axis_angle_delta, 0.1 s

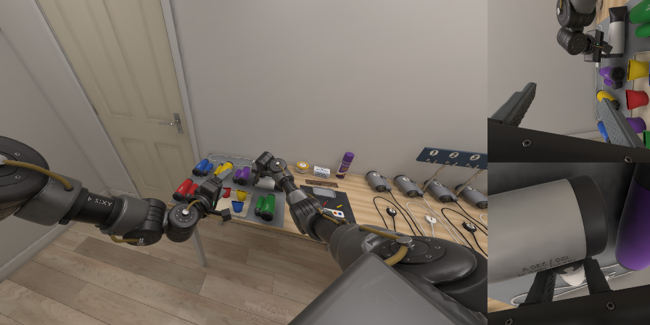R 715 -502 23, 47 -26 -85, 66 74 14, 34. L 529 -204 250, 55 -82 -16, 10 26 -96, 86. Camera 126 -45 643, 70 -41 -58, -50 -86 0

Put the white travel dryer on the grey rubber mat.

right position: 0.0 0.0 -0.1; rotation: 0.04 0.02 1.00 0.5; gripper: 5.8
left position: 0.0 0.0 0.0
